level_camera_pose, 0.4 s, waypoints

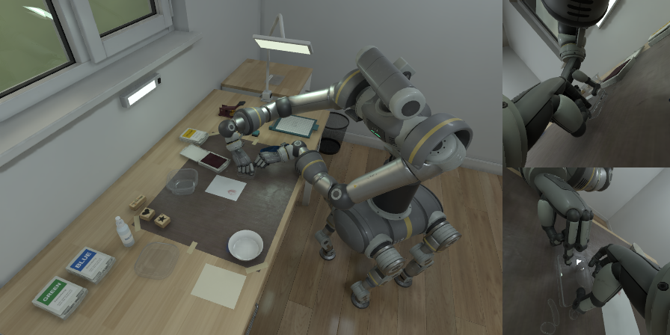R -28 859 946, 1 100 -1, 62 -2 -79, 28, tips 13 11 91, 13 67 92, 5 36 62, -8 34 55, -18 33 50. L 16 857 972, -62 76 -16, 73 65 23, 0, tips 18 -37 68, 13 -49 107, 5 -36 62, -8 -33 56, -19 -32 50. Camera 874, 0 66 75, 100 0 0
R493715486501600499562498421028t500500500i500500500m500500500r500500500l500500500 L504714493438576484573565523000t500500500i500500500m500500500r500500500l500500500

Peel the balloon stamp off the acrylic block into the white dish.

R492716486502600499562498421020t501506500i500495500l500500501 L504721491442579482576561523000t500499500i508535482
